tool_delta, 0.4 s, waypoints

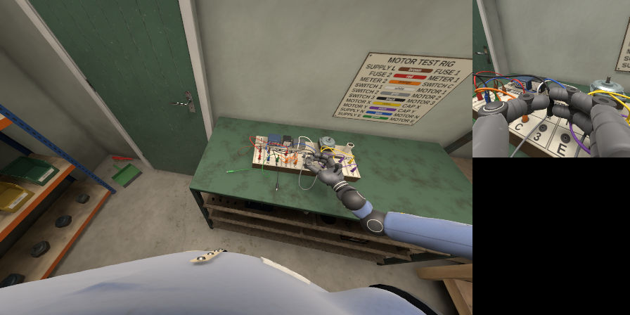R 386 629 500, -26 14 96, 96 7 25, 2, tips 0 -15 159, 15 6 160, -15 13 161. Base. Camera 754, 0 79 62, 100 1 0

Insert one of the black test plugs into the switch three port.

R485493506500500500498t500504498i500497498m500495498 B500500500
